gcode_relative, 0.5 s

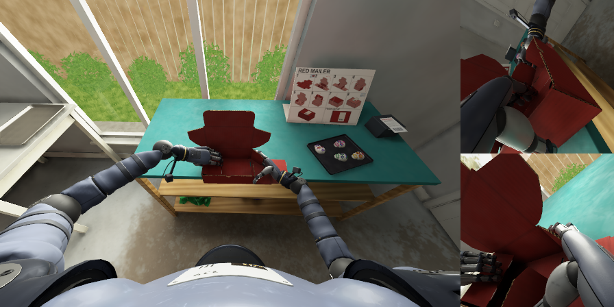R 509 -92 849, 0 99 -12, 100 0 1, 96, tips 14 -35 107, 21 128 108, 4 130 108, -13 131 104, -30 119 89. L 516 93 851, 33 -27 -90, 10 96 -25, 82, tips 15 -2 126, 20 -99 126, 4 -98 125, -12 -96 122, -28 -95 107. Base. Head 0 53. Camera 123 0 1449, 61 0 -80, 0 -100 0

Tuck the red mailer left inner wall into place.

T1 G91 G1 X-3.7 Y2.7 Z-15.0 A5.2 B2.3 C0.7 S96.0
T1 M100 (thumb) 0.9 -1.0 -0.6
T1 M100 (index) 0.1 1.7 -1.7
T1 M100 (little) 0.9 0.3 -0.3
T2 G91 G1 X-8.2 Y4.4 Z-9.6 A6.2 B6.3 C2.0 S80.8
